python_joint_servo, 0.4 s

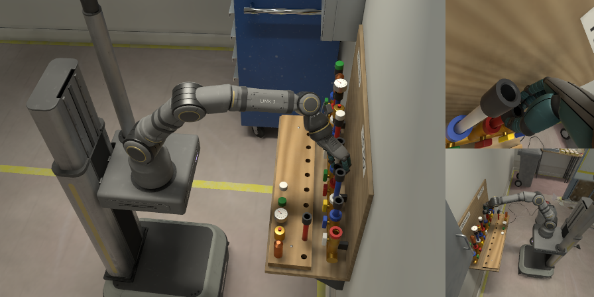R joints 14 33 27 74 -55 56 72, 632 -33 235, 7 -4 -100, 74 -66 8, 19, tips 13 24 105, 20 56 106, 5 55 105. Torso joints 452. Base. Camera 516 -925 1348, -15 64 -76, 99 15 -7
arm.servo_j([0.240, 0.584, 0.471, 1.284, -0.958, 0.978, 1.254])
arm.gripper.move(0.019)
arm.move_thumb(0.013, 0.024, 0.105)
arm.move_index(0.020, 0.056, 0.106)
arm.move_middle(0.005, 0.055, 0.105)
torso.move(0.452)
base.move(0.000, 0.000, 0.000)

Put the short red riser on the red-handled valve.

arm.servo_j([0.240, 0.585, 0.471, 1.280, -0.955, 0.981, 1.249])
arm.gripper.move(0.020)
arm.move_thumb(0.013, 0.023, 0.105)
arm.move_index(0.020, 0.057, 0.106)
arm.move_middle(0.005, 0.056, 0.105)
